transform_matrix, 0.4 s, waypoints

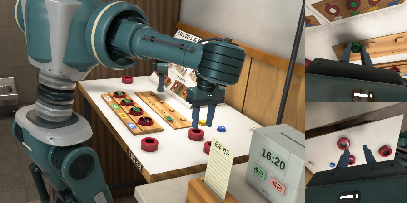R 280 -355 117, 0 0 -100, -94 34 0, 42. L 542 73 59, 1 0 -100, -70 -71 -1, 29. Base. Camera -546 -920 575, 67 64 -37, 71 -70 7
right matrix: -0.340 -0.941 0.002 0.280 -0.941 0.340 0.003 -0.355 -0.004 -0.001 -1.000 0.117; gripper: 0.042
left matrix: 0.710 -0.704 0.010 0.542 -0.704 -0.710 0.001 0.073 0.007 -0.008 -1.000 0.059; gripper: 0.029
base: 0.000 0.000 0.000

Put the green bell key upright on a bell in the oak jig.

right matrix: -0.340 -0.941 0.003 0.280 -0.941 0.340 0.002 -0.355 -0.003 -0.002 -1.000 0.116
left matrix: 0.716 -0.698 0.002 0.407 -0.698 -0.716 0.005 0.080 -0.002 -0.005 -1.000 0.079; gripper: 0.021
